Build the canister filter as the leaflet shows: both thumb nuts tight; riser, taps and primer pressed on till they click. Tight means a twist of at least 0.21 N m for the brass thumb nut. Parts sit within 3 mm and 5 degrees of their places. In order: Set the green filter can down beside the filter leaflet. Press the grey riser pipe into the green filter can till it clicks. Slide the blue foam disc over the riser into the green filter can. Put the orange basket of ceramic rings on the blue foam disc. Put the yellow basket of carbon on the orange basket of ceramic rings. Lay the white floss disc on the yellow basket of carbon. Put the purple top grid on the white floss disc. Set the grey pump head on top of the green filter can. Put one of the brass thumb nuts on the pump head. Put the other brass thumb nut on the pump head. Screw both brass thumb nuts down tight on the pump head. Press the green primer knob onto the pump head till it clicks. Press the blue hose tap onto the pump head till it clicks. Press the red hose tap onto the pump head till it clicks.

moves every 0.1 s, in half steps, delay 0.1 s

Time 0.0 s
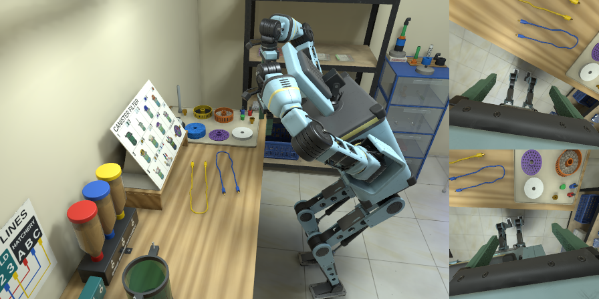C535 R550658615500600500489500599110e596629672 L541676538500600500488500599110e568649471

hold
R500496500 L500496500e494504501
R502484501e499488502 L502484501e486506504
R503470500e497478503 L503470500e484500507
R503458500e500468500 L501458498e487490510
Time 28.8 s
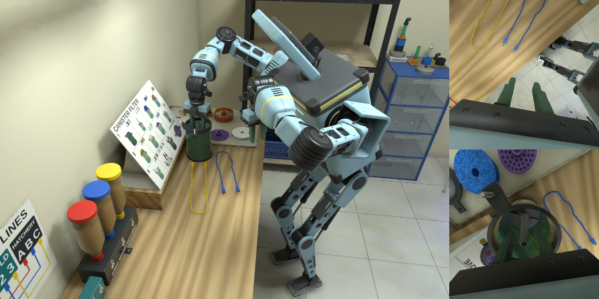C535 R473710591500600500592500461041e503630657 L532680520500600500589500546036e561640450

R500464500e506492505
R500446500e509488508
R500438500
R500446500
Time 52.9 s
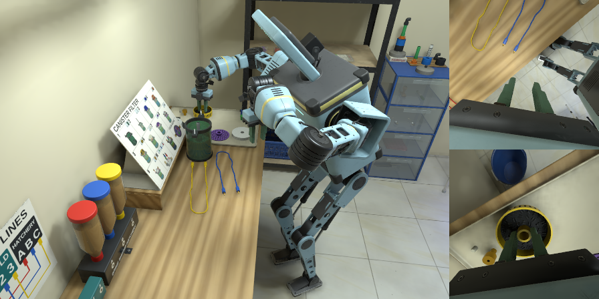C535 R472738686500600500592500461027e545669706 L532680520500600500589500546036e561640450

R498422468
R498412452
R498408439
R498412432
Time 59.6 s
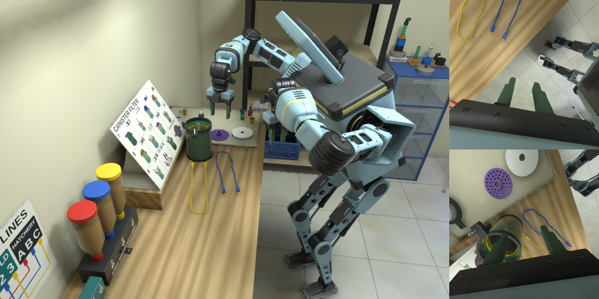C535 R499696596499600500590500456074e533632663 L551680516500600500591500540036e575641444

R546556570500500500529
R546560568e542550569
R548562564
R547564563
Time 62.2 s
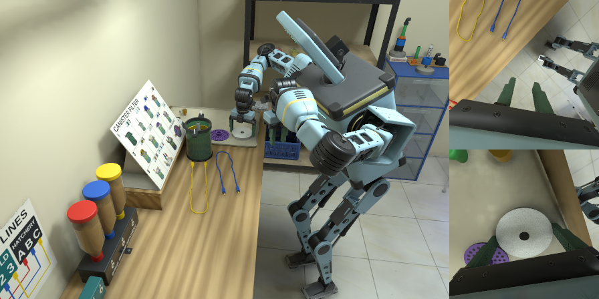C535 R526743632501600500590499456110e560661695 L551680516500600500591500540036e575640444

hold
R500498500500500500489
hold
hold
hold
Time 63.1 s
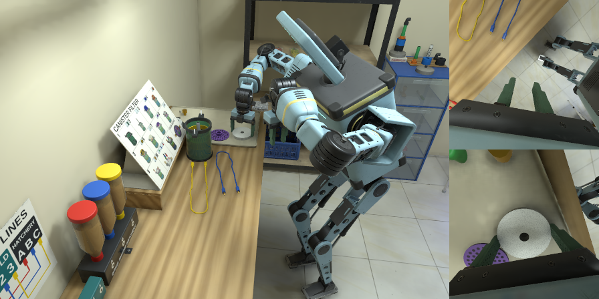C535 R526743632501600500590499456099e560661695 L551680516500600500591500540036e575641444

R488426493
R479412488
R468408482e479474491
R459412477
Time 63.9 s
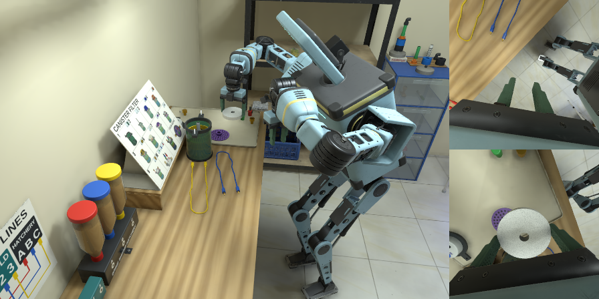C535 R512707624501600500590499456099e554650690 L551680516500600500591500540036e575640444

R432440461
R427446460e453462444
R424454457
R421462455
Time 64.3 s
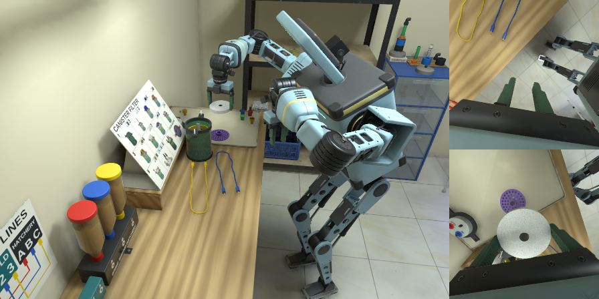C535 R496694614501600500590499456099e543639679 L551680516500600500591500540036e575640444

R418472452
R415482452
R417498454e452502423
R423512456
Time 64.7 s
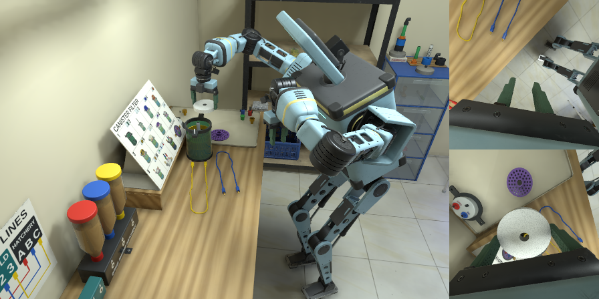C535 R478689604501600500590499456099e532632662 L551680516500600500591500540036e575640444

R439520467
R459518477
R482512491
R494504498
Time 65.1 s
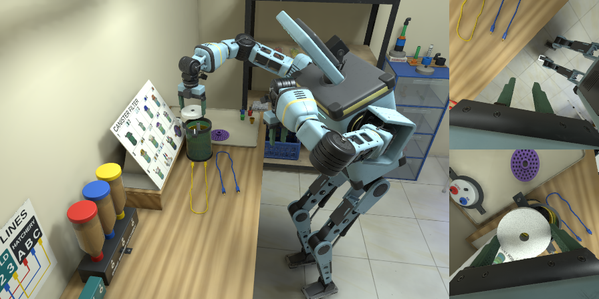C535 R467692597501600500590499456099e525635648 L551680516500600500591500540036e575640444

hold
hold
hold
R515510484502500501500
R531520468
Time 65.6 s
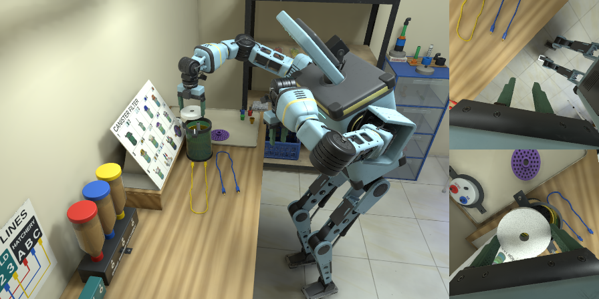C535 R467693597500600500590499456099e524635648 L551680516500600500591500540036e575640444

R531532468
R522540479
R510540490
R503530497
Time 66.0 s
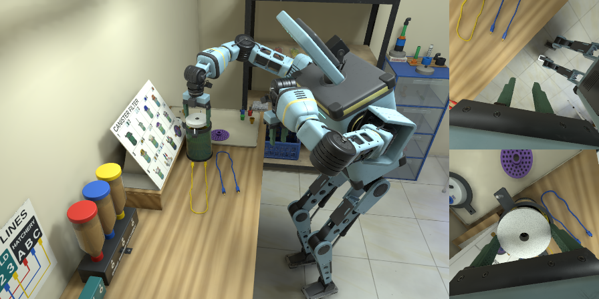C535 R472700591500600501590500456099e524635647 L551680516500600500591500540036e575640444

R501516498
hold
R500502500
hold
R500502500500500500511
hold
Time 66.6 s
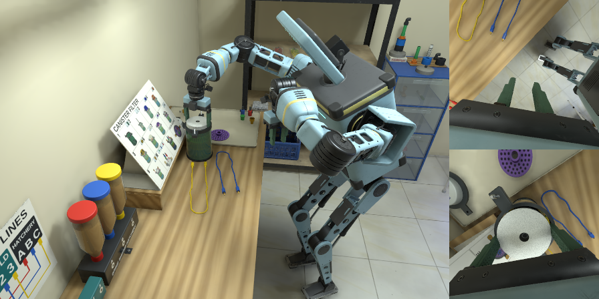C535 R472703591500600500590500456099e524637647 L551680516500600500591500540036e575640444

hold
hold
R499498502
R499482502e502500504
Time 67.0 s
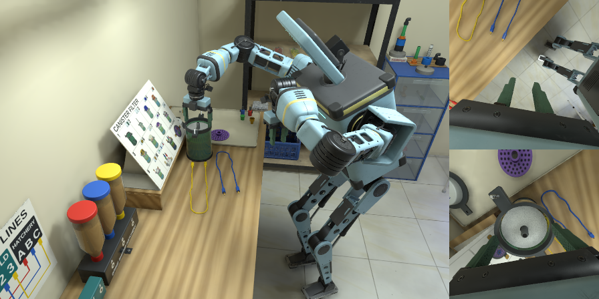C535 R473703591500600500590500456110e524637647 L551680516500600500591500540036e575640444

R500464500
R500460500
R498464499
R500480500
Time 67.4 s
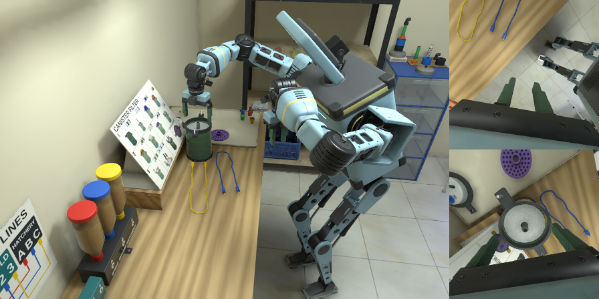C535 R472696591500600500590500456110e524635648 L551680516500600500591500540036e575640444

hold
R500498500
hold
hold
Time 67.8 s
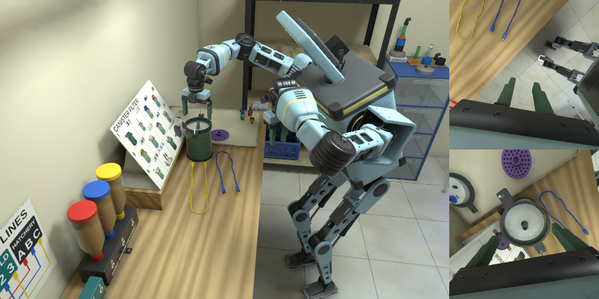C535 R472694591500600500590500456110e525634647 L551680516500600500591500540036e575640444

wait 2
R504502501 B502500500
R509502502 B504500500
R510500503 B506501500
R513500506 B508501500
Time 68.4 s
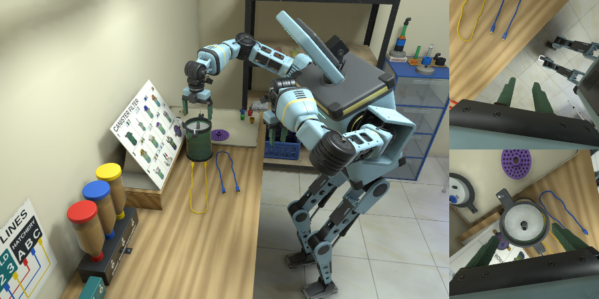C535 R473694591500600500590500456110e524634648 L550680516500600500591500540036e574640444

R518500507 B510501500
R522502508 B511500500
R524500509 B513500500
R525500510 B514501500
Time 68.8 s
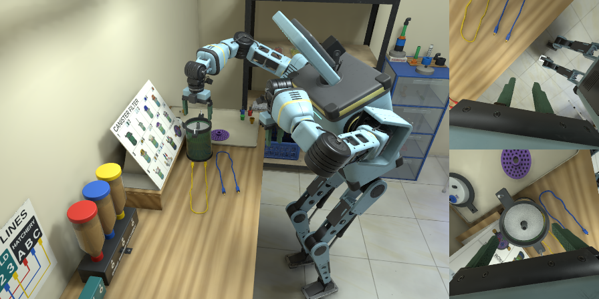C535 R473694591500600500590500456110e522633650 L546680514500600500591500540036e570640442

R525500510 B514501500
R528500510 B515501500
R531498509e511504524 B516501500
R530500511 B516501500
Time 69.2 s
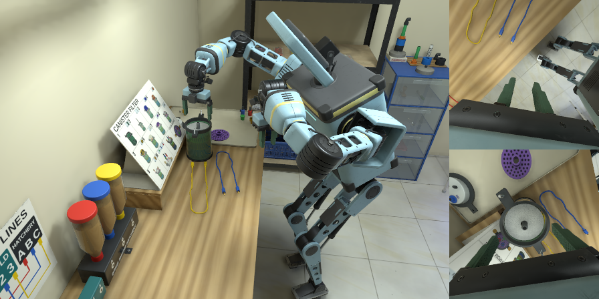C535 R473694591500600500590500456110e519632652 L540680512500600500591500540036e564640440

R528502510 B515501500
R528500510 B515501500
R528498510 B514501500
R524500509 B513501500
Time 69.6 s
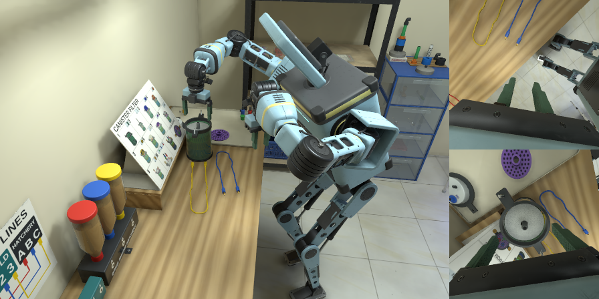C535 R473694591500600500590500456110e515632655 L533680510500600500591500540036e558641438

R522500508 B512501500
R521500506 B511501500
R516500505 B509501500
R513500506 B507500500
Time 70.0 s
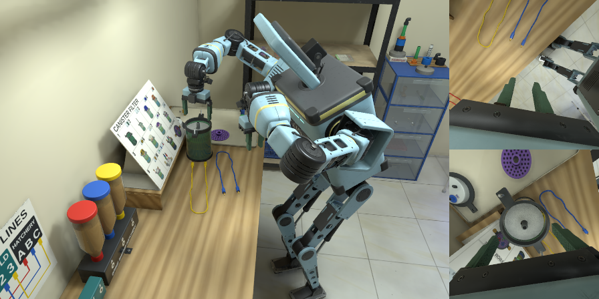C535 R472694591500600500590500456110e512632657 L528680508500600500591500540036e553641436

R509500505 B504500500
R505500504 B502500500
R504498501
hold
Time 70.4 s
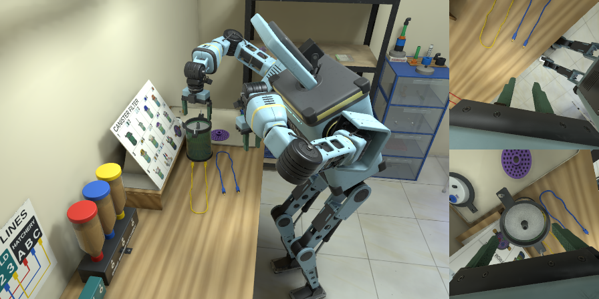C535 R472694591500600500590500456110e511632657 L526680507500600500591500540036e551641435

hold
R512492520500496500460
R525482543500492500460
R537478566500488500460
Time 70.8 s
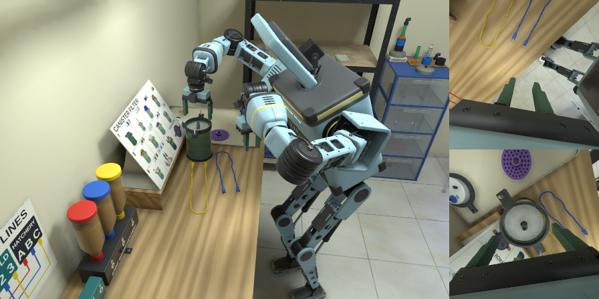C535 R474693592500600501590500457107e512632659 L526680507500600500591500540036e551641435

R546482580500484500461
R551494587500480500500
R551508587500478500500
R547530579501476498500
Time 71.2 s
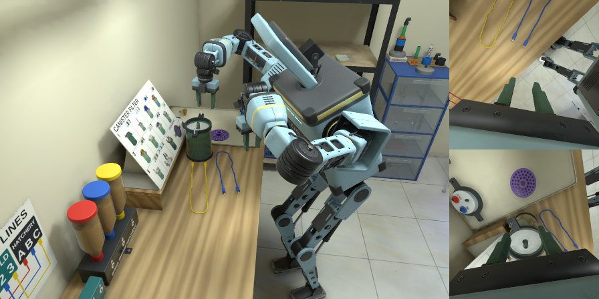C535 R483690609499600500595501468054e524638674 L526680507500600500591500540036e551641435

R544552573501474498500
R535572559501474498500
R528586545500474500500
R519594533500476500500
